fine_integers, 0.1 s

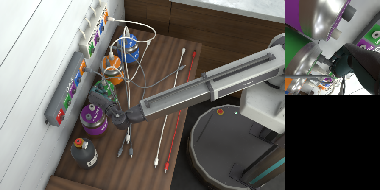R 720 432 982, 53 -83 -18, 85 53 1, 0, tips 10 39 120, 24 58 122, 6 48 122, -7 29 64, -17 31 56. Base. Camera 177 926 2155, 26 -42 -87, -85 -53 0
72018,43178,98240,8818,15781,-7157,0,963,3893,12035,2377,5782,12192,582,4764,12166,-740,2906,6398,-1666,3071,5644,0,0,0

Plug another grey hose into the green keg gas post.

71946,43273,97817,8783,15845,-7215,0,2218,8113,9091,1816,3125,11003,302,2592,10649,-769,2934,6238,-1665,3098,5754,1,3,2
